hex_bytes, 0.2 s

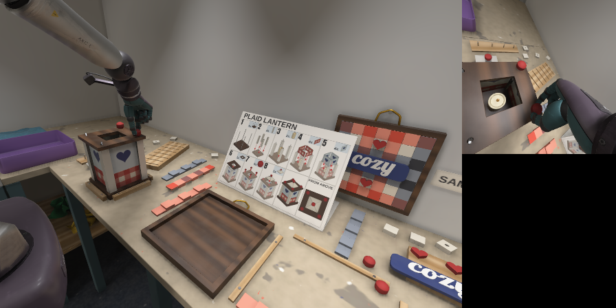R -322 255 730, 0 100 -10, -4 10 99, 10, tips 16 29 124, 16 63 125, 7 45 63, -10 43 56, -22 42 51. Base. Camera 466, 2 41 91, 100 -4 0

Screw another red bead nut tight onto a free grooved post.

7F57FB80980B852ACDFFF7FA80C805800800800800800800800800800800800800800800800
